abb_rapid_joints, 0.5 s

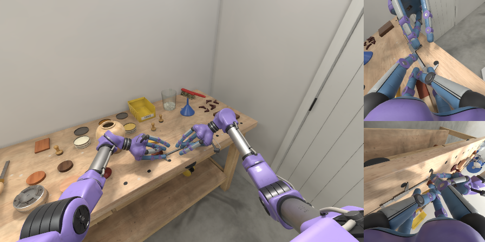R joints 27 29 75 114 -116 -18, 654 -304 51, 18 74 -65, 47 52 72, 0, tips 0 28 160, 32 5 190, -1 36 190, -33 3 190. L joints 57 -17 22 -155 96 165, 687 -196 49, -15 -87 -47, -95 1 30, 0, tips 0 -27 161, 32 -5 189, -1 -36 190, -29 -4 189. Camera 99 -36 667, 75 -34 -57, -41 -91 0
T_ROB_R: MoveAbsJ [27.2,28.5,74.6,113.7,-115.6,-17.8], vmax, fine, tool0;
T_ROB_R: g_MoveTo 0.0;
T_ROB_R: Set_thumb [0.0,28.3,159.7];
T_ROB_R: Set_index [32.3,5.4,189.8];
T_ROB_R: Set_middle [-0.9,36.4,190.1];
T_ROB_R: Set_ring [-32.6,3.5,189.9];
T_ROB_L: MoveAbsJ [57.1,-17.1,22.1,-155.3,96.2,165.2], vmax, fine, tool0;
T_ROB_L: g_MoveTo 0.0;
T_ROB_L: Set_thumb [0.0,-26.8,161.0];
T_ROB_L: Set_index [32.3,-5.5,189.0];
T_ROB_L: Set_middle [-0.9,-35.8,190.4];
T_ROB_L: Set_ring [-29.4,-4.1,189.2];

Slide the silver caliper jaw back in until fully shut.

T_ROB_R: MoveAbsJ [28.5,30.6,70.9,115.8,-116.5,-20.1], vmax, fine, tool0;
T_ROB_R: Set_thumb [0.0,28.6,159.5];
T_ROB_R: Set_index [32.2,5.4,189.8];
T_ROB_R: Set_middle [-0.9,34.4,189.3];
T_ROB_R: Set_ring [-32.5,3.4,189.8];
T_ROB_L: MoveAbsJ [56.9,-17.0,22.2,-155.8,95.9,165.2], vmax, fine, tool0;
T_ROB_L: Set_thumb [0.0,-28.6,159.5];
T_ROB_L: Set_index [32.4,-5.5,189.0];
T_ROB_L: Set_middle [-0.9,-32.1,189.5];
T_ROB_L: Set_ring [-63.9,-12.8,191.8];
